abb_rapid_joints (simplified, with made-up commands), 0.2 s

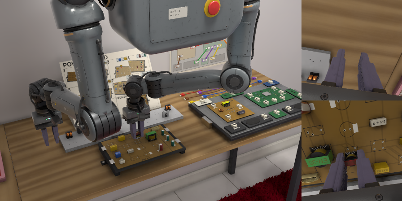R joints -4 6 -46 90 -8 -82 55, 271 3 53, 0 0 -100, 0 100 0, 21. L joints -15 -4 11 103 14 -87 -25, 330 321 93, 0 0 -100, -1 100 0, 25. Torso joints 656. Base. Camera -787 451 840, 79 -38 -49, -45 -89 -2
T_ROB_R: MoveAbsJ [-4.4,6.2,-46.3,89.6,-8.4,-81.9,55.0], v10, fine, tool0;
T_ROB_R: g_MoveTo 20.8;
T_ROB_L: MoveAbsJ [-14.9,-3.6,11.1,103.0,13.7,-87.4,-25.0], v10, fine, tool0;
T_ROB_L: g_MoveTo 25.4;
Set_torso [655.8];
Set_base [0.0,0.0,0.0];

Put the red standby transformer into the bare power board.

T_ROB_R: MoveAbsJ [-3.9,6.0,-46.6,88.1,-8.2,-80.9,55.0], v40, fine, tool0;
T_ROB_R: g_MoveTo 0.0;
Set_base [-0.2,0.0,0.0];
